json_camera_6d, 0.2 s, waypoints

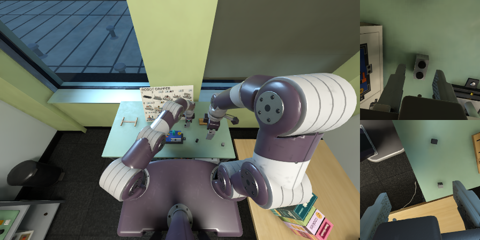R 157 48 645, 0 54 84, 18 -83 53, 94. L 66 22 998, 0 54 84, 2 84 -54, 42. Base. Head 0 58. Camera 919, 0 -53 -85
{"right": {"position": [0.157, 0.048, 0.645], "rotation": [-0.984, -0.148, 0.096, 0.177, -0.831, 0.528], "gripper": 0.094}, "left": {"position": [0.066, 0.022, 0.998], "rotation": [1.000, -0.018, 0.007, 0.019, 0.843, -0.538], "gripper": 0.042}, "base": [0.000, 0.000, 0.000], "head": [0.001, 1.007]}

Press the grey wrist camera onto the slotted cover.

{"right": {"position": [0.157, 0.048, 0.645], "rotation": [-0.987, -0.137, 0.085, 0.161, -0.835, 0.527], "gripper": 0.094}, "left": {"position": [0.058, 0.036, 1.015], "rotation": [1.000, -0.018, 0.007, 0.019, 0.843, -0.538], "gripper": 0.042}, "base": [0.000, 0.000, 0.000], "head": [0.001, 1.007]}
